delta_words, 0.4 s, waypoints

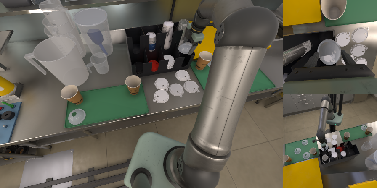R 276 480 597, -3 99 12, 20 12 -97, 76. Base. Head 20 60. Camera 672, 0 87 50, 100 0 0

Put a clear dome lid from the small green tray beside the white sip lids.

R right 13 down 5 away 31 tipaway 0 close 3 B500500500
